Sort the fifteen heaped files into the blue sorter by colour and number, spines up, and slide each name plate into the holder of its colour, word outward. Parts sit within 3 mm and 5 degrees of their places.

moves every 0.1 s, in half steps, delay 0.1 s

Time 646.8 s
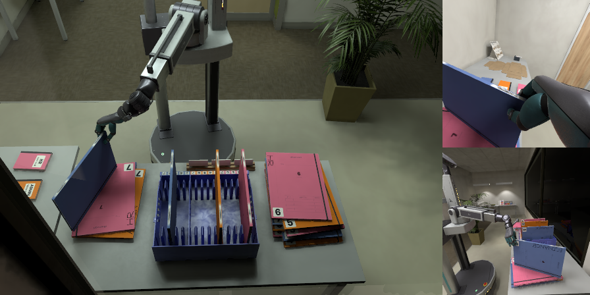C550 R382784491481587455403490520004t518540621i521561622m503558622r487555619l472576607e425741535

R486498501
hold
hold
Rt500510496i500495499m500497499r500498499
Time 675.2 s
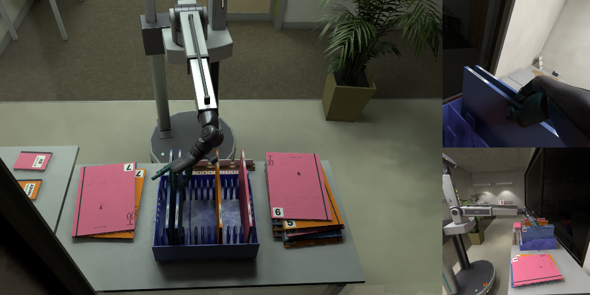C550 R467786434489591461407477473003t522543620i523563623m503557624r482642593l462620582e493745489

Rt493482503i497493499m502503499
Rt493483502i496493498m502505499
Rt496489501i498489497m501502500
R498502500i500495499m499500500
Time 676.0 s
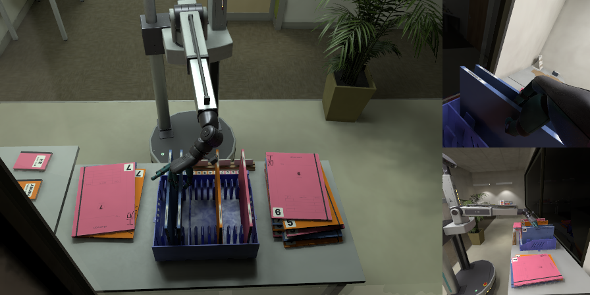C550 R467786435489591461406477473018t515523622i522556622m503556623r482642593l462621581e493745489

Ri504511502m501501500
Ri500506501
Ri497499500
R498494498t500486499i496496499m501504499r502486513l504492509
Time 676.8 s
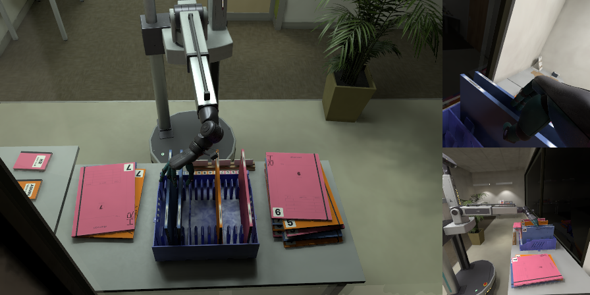C550 R467776435489591461406477473031t515515622i521561622m504561622r487599619l471597601e493736489

R436456499494504500500r500487500l501494503
R400498500490506497500t500503500r500488500l501494502
R380526501488508497500t500506500i500501500r500489500l501493503
R379536505486510497500t500507500i500503501r500489500l500491503
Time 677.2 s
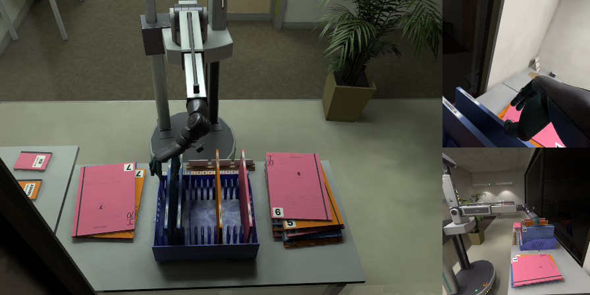C550 R448772435488589456405477478026t515520622i521561622m504561622r487583619l473589604e478734490

R383544505482512497500t500509500r500489500l500493502
R385550507480516496500t500510500i500503501r500489500l500492502
R389554508478516496500t500503499i500497500m500499500r500489500l500491502
R395558508476516496500t502514495i500488498m500496499r500489500l500490501
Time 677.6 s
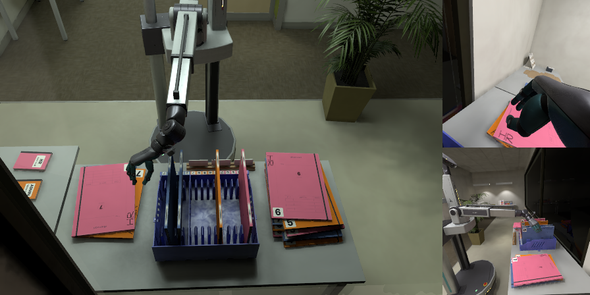C550 R424782436486583446403478491017t515530622i521564623m504561622r487570620l472579607e459745493

R411552509478514496500t500501500i500497499m500501500r500499500l500501500
R431540507484512497500t500501501r500499500l500501500
R462522503492508497500t499497503r500497500l500499500
Rt500505498i500497499m500498499l500492500
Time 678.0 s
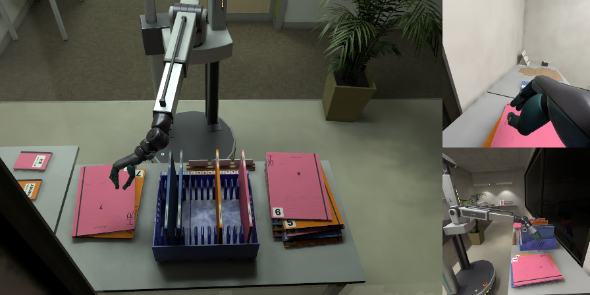C550 R409790437483576438402480502013t515533622i521561622m504561622r487565620l472576607e448755495

Rt502517493i500489497m500494498l500490500
Rt500502499i500499500m500501500l500497500
Rt501506499i500498500m500501500l500497500
Rt499492504i500507502m500504502l500495500
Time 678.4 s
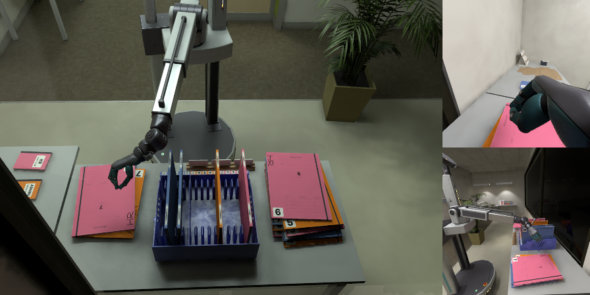C550 R409790437483576438402480502003t516540619i521556621m504560622r487562620l472569608e448755495

Rt499494503
R502500498
hold
hold
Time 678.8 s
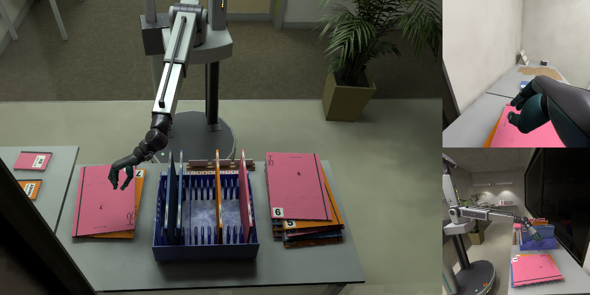C550 R410790437483576438402480502012t515535622i521561623m504562623r487562620l472563607e448755495

hold
B501497500
B504488500
B509476500
R494506496500500500500 B514464500
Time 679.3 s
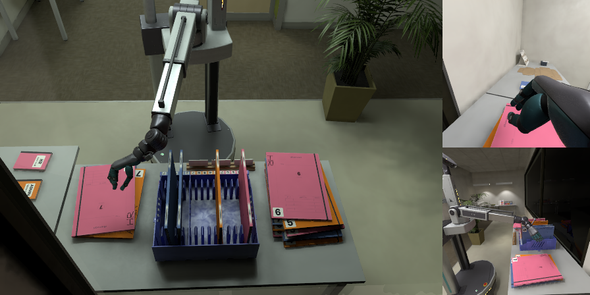C550 R408789436483576438402480502012t515535622i521561623m504562623r487562620l472563607e443755492

B518454500
B521446500
B523441500
B524440499
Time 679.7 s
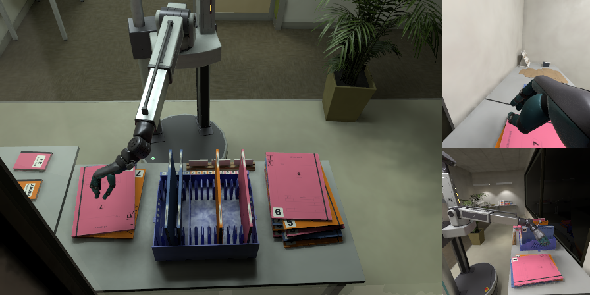C550 R389790423483576438402480502012t515535622i521561623m504562623r487562620l472563607e424755479

B523442499
B521447500
B518454500
B513465500
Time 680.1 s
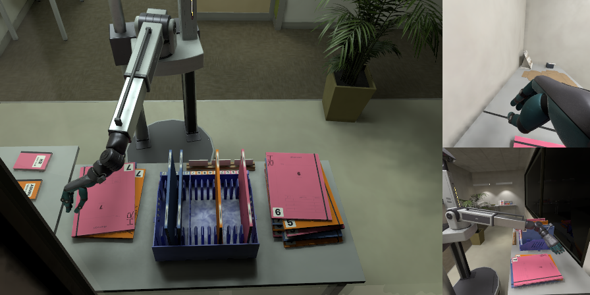C550 R367791409483576438402480502012t515535622i521561623m504562623r487562620l472563607e404755466

R504496502 B509477500
B504489500
hold
hold
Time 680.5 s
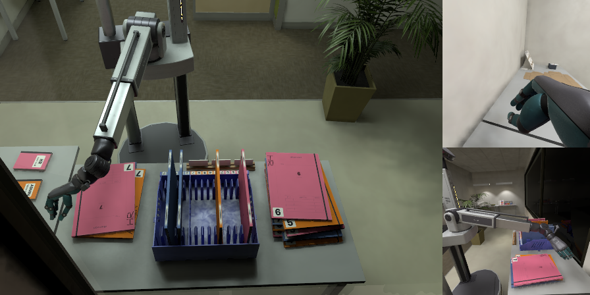C550 R360790405483576438402480502012t515535622i521561623m504562623r487562620l472563607e399755462

hold
hold
hold
hold
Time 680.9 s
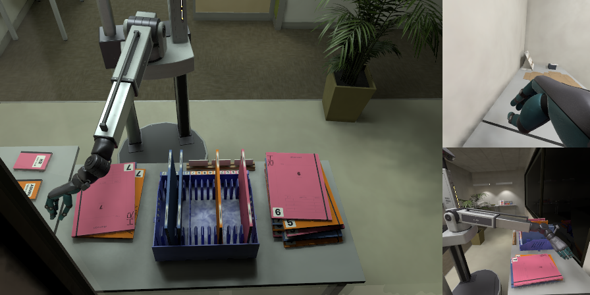C550 R360790405483576438402480502012t515535622i521561623m504562623r487562620l472563607e398755462

hold
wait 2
R500540500t500497500i500502501m500502500r500503500l501503500
R502582500t500493500i500506501m500506500r500506500l501507500
R502614498t500490500i500509501m500509500r500509500l500510500
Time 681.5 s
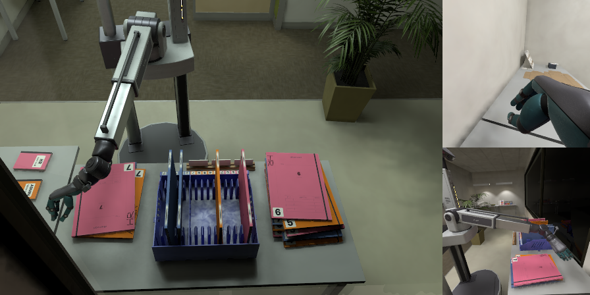C550 R360798405483576438402480502016t515532622i521563623m504564623r487564620l473566608e399762462

R504628498500498500500t500489500i500511500m500511500r500510500l500511500
R502624500t500488500i500511500m500511500r500511500l500510499
R502608500t500488500i500511500m500511500r500511500l500510498
R502588500i500509499m500508500r500509500l500508498
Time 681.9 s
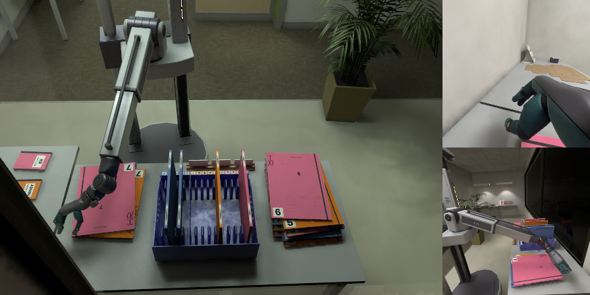C550 R361823405483576437402480502044t515518622i521577624m504577623r487577620l473579607e399784462

R502570502i500505499l500505499
R507552515
R512534531
R518518548
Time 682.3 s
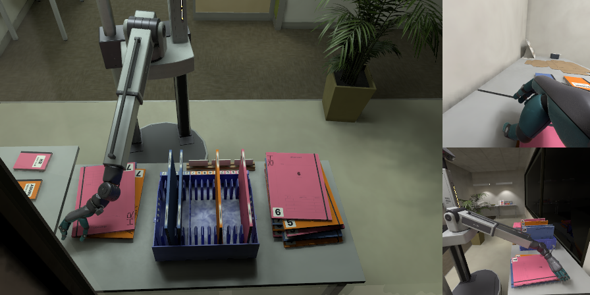C550 R362835408483576437402480502053t515514622i521582623m504582623r487583620l472584606e400795464

R524506558
R525502562t500499500
R527500562
R527500562
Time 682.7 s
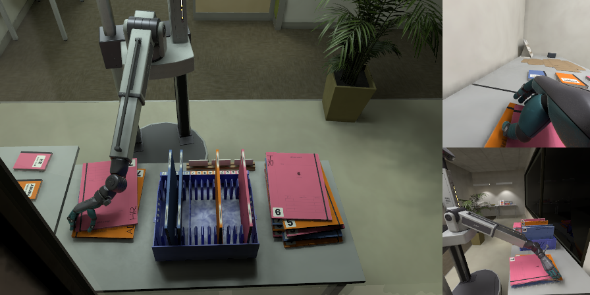C550 R368836421483576437402480502053t517514622i521582623m504582623r487583620l473584606e405794477

R526502560t497498499
R524502560
R525502562
R525500562t496498500
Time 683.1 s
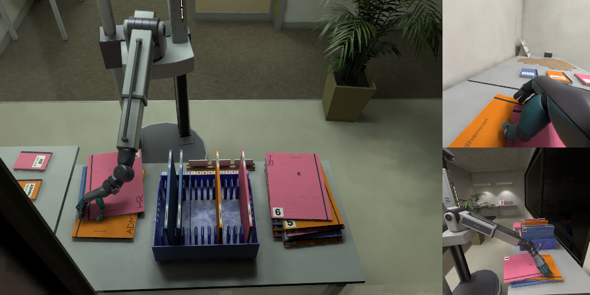C550 R373836434483576437402480502053t516513621i521582623m504582623r487583620l473584606e410794489

R526502560
R526502560l499499500
R522498552
R512478525t496499500
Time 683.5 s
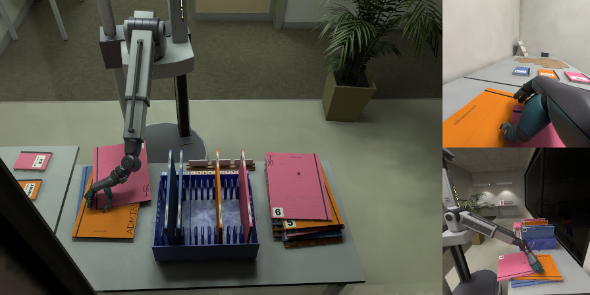C550 R378835446483576437402480502054t515512622i521582623m504582623r487583620l472584606e414793501

R500462496l499500500
R495468488t500501500
Rt502501500l500501500
hold
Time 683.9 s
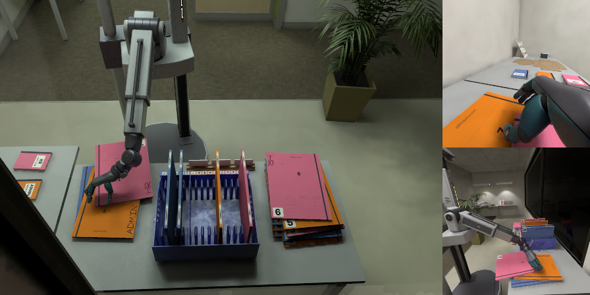C550 R378830446483576438402480502054t513513622i521582623m504582623r487583620l472584606e414788501

Rt502500500l501499500
Rl500499500
hold
Rl500499500
R498502498
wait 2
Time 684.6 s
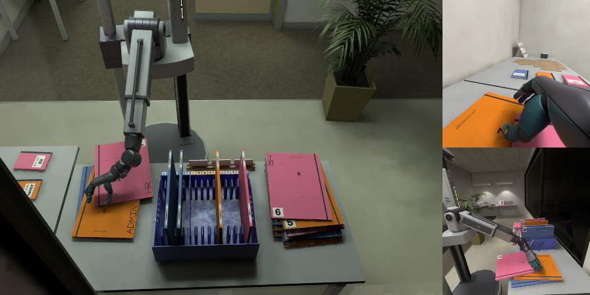C550 R378830446483576437402480502054t515513622i521582623m504582623r487583620l472582606e414788501

hold
R500476498t500502500i500496500m500496499r500497500l500488502
R500454498t500506500i500492500m500492499r500493500
R500446500t500509500i500489500m500489500r500490500
R500452500t500510500i500490500m500490500r500489500
